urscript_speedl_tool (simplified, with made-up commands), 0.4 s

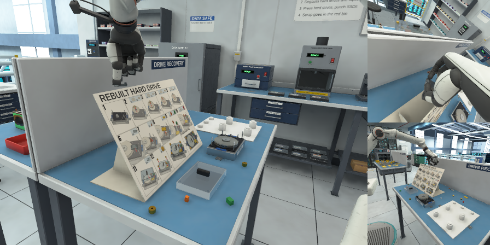R -210 118 719, -8 100 0, -16 -1 99, 6, tips 24 46 155, 25 84 157, 9 64 91, -14 61 81, -31 59 73. Base. Camera 369, 1 31 95, 100 -4 0

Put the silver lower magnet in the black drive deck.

speedl(in_tool([-0.254, 0.043, -0.078, 0.01, 0.10, -0.57]), a=5)
rq_move(255)
set_thumb([0.000, 0.000, 0.000])
set_index([0.000, 0.000, 0.000])
set_middle([0.000, 0.000, 0.000])
set_ring([0.000, 0.000, 0.000])
set_little([-0.002, -0.001, -0.002])
set_base([0.000, 0.000, 0.000])
